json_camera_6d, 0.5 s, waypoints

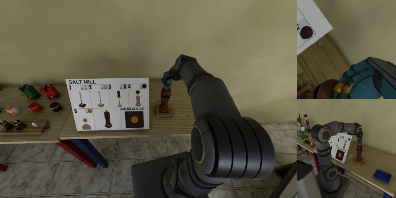R 98 -68 639, 1 68 73, -23 -71 66, 18, tips 14 24 104, 20 54 105, 6 55 105. Base. Camera 1446, 0 -67 -74
{"arm": {"position": [0.098, -0.068, 0.639], "rotation": [-0.974, 0.172, -0.149, -0.227, -0.713, 0.664], "gripper": 0.018, "thumb": [0.014, 0.024, 0.104], "index": [0.020, 0.054, 0.105], "middle": [0.006, 0.055, 0.105]}, "base": [0.000, 0.000, 0.000]}

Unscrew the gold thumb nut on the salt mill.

{"arm": {"position": [0.098, -0.070, 0.640], "rotation": [-0.094, 0.739, -0.667, -0.996, -0.071, 0.062], "gripper": 0.003, "thumb": [0.013, 0.037, 0.100], "index": [0.019, 0.047, 0.103], "middle": [0.005, 0.048, 0.102]}, "base": [0.000, 0.000, 0.000]}
